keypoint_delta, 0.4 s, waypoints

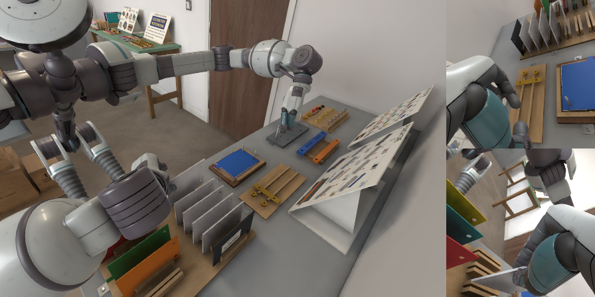R -124 438 393, 31 83 46, -53 -25 81, 0, tips 18 44 153, 26 60 154, 9 55 79. L 255 423 676, 0 100 0, 30 0 95, 12, tips 24 -35 133, 26 -81 135, 8 -54 93. Base. Camera 584, 4 62 79, 100 -6 0

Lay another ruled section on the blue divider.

R502438521512500486511504486t512523492i503487494m500501500 L500500500499500496502500504t500500500i500500500m500499499 B500500500
